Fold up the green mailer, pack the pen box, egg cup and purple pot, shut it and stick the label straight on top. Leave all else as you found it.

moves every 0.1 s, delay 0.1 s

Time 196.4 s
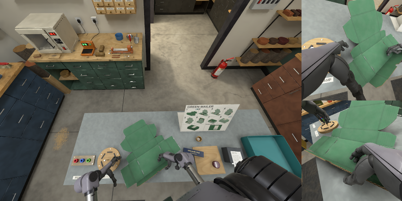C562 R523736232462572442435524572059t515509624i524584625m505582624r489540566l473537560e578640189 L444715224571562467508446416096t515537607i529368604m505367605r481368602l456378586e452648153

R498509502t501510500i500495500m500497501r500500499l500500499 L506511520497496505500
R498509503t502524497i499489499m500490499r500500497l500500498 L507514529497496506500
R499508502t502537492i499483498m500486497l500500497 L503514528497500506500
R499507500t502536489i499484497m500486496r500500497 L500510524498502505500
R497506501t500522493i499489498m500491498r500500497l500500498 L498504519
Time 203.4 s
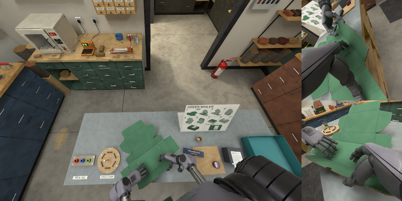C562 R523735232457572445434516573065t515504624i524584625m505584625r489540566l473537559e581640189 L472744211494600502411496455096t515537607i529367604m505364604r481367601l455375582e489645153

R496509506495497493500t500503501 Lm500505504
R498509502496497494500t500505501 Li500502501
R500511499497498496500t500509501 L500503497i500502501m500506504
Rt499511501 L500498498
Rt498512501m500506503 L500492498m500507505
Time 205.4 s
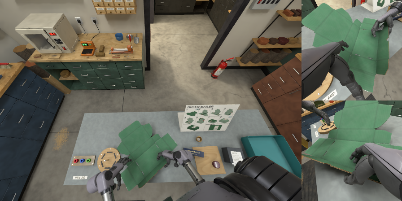C562 R522737235463572441433523570056t514510624i524584625m505579624r489540566l473538559e577642192 L453717220542580457480461410096t515537607i529368604m505367605r481367601l455375582e469650155

Rm500526502 L484496508489475489500
R503510496m500527502 L483496509489474489500
Rt501501500 L485497508490476490500
Rm500527502 L490498506494484494500
Rm500528502
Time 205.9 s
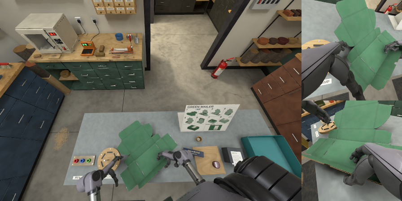C562 R522736235463572441433523570058t515509624i524584625m505580624r489540566l473538559e577642192 L446715225571563467509446416096t515537607i529368604m505367605r481367601l455375582e454649153

hold
L500500500
Rm500529501 L503500498
L520503487502499502500
L539505475505497503500
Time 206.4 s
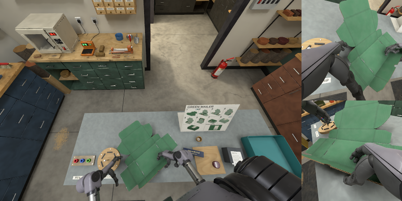C562 R522737235463572441433523570058t515509624i524584625m505580624r489540566l473538559e577642192 L449715223570564469511447416096t515537607i529368604m505367605r481367601l455375582e458648151

Rm500530501 L549506468506496503500
L547507470506496504500
Rm500529501 L546509472506496504500
L548512471506496503500
L546520476504498502500
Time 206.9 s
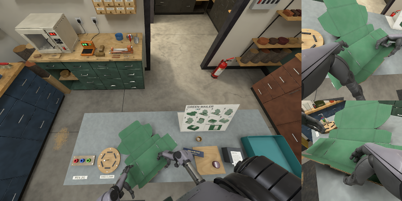C562 R522736234463572441432523570059t515509624i524584625m505582623r489540566l473538559e577642192 L476720206568571482521458412096t515537607i529368604m505367605r481367601l455375582e487636135

Rt501502501 L539527483501499501500
L523523492
L507516497500500500500
L499511501
R501509499498499497500 L499509501
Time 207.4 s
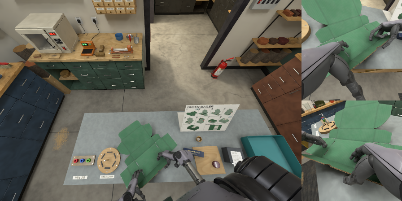C562 R522736234463572441432523570059t515509625i524584625m505582623r489540566l473538559e577642192 L487731201567572484522459411096t515537607i529368604m505367605r481368602l455375582e495634138

R503505499497492500500
R504501499496484503500m500527502 Lr500498500
R500501496495481504500 Lr500497500
R495503492494481504500t499502499m500519500
R494505489493481503500m500512500 Lr500496499
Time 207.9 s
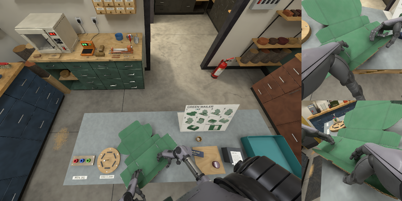C562 R523735233475567430415520550067t516509625i524584625m505599625r489540566l473538559e578646199 L487731202566574486523462410096t515537607i529368604m505367605r481370603l455375582e495634138

R495505489494484501500m500505501 Lr499495498
R497505487495493500500m500500502 Lr499494497
R500505483496501499500t498503500m500495502 Lr499493497
R503505481497504498500m500492501 L500504499r499493496
R504505480497505497500m500488501 Lr499492496
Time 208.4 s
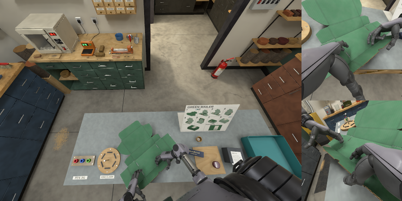C562 R522735227478563426411518542067t514510624i524584625m505602626r489540566l473538559e576647200 L487731201566574486523462410096t515537607i529368604m505367605r481370604l455375582e496634137

R505505481498505497500t500500501m500485501 Lr499492495
R505505484498504497500t501499500m500484501 Lr499491494
R503507490497501497500m500487500
R502510493496498497500t501499500m500485500 Lr499491494
R503510495494497495500m500485500 Lr499491493
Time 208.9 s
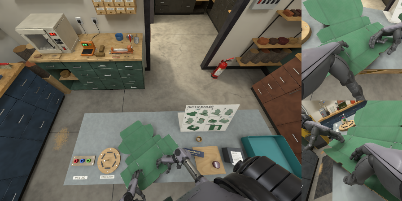C562 R522736224473562426414519547062t515510624i524584625m505590625r489540566l473538559e577645197 L487731201566574486523462410096t515537607i529368604m505367605r481369603l455375582e496634137

R506509496492496494500m500486500
R507509495492497493500
R508509494492498493500m500487501 L500503500r499490492
L500496500
R509509492m500488501 L498486502
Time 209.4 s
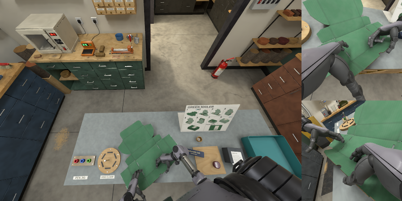C562 R521736225476555420413524543062t516507624i524584625m505585625r489540566l473538559e575647201 L486731202566573485522461411096t515537607i529368604m505367605r480360597l455375582e496634137

L486475508r500504503
Rt499504500 L471470517498501498500r501507505
Rm500491501 L459475523496502498500r501507505
Rt498506500 L454484525495503497500
Rm500492501 L453491524494503496500
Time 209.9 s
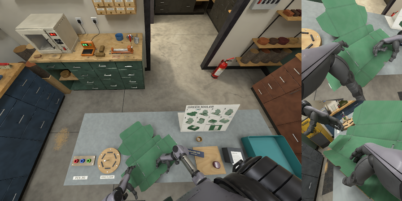C562 R521736225476555420413524543063t516506624i524584625m505583625r489540566l473538559e575647201 L469718211568570479519456412096t515537607i529368604m505367605r481367601l455375582e481640139

Rt498507500 L452493523494504496500
Rt499508500 L452494523494504496500
Rm500493501 L456495522494503496500
Rt499508500 L473497514
Rt498509500 L492499503499501499500
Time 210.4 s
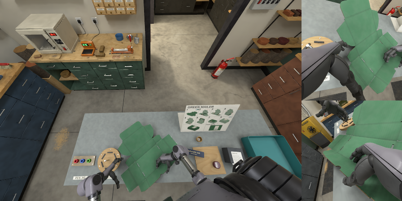C562 R521736225476555420413525543062t516507624i524584625m505583625r489540566l473538559e575647201 L446714224571563468511446417096t515537607i529368604m505367605r481367601l455375582e454648151

Rm500494501
Rt498509500
Rm500494500
Rt498509500
Rt498509500 L502501498
Rt498509500m500494501 L503501498
hold
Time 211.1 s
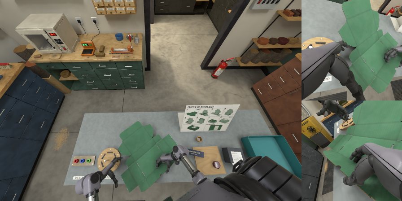C562 R521736224476555420413525543061t515508624i524584625m505584625r489540566l473538559e575647201 L446715223571562468510446417096t515537607i529368604m505367605r481367601l455375582e454648151

Rt498509500
Rt498509500
hold
R505507494498499496500
R502503497499499499500t498510500
R501496497499500500500m500494501
R502486494
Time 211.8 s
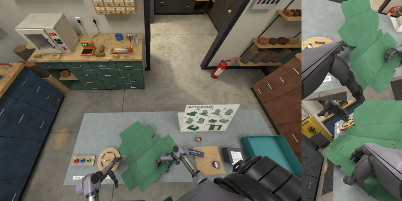C562 R522735224475556421413524543056t514512624i524584625m505583626r489540566l473538559e576647200 L447715223571562468510446417096t515537607i529368604m505367605r481367601l455375582e454648151

R505475500502501497500t499506500
R510464512507504493500t501498500m500502499
R512468527510507492500t501493500m500505499
R511483539511510494500t501492500 L500501500
R510496547511513495500t501495500m500503500
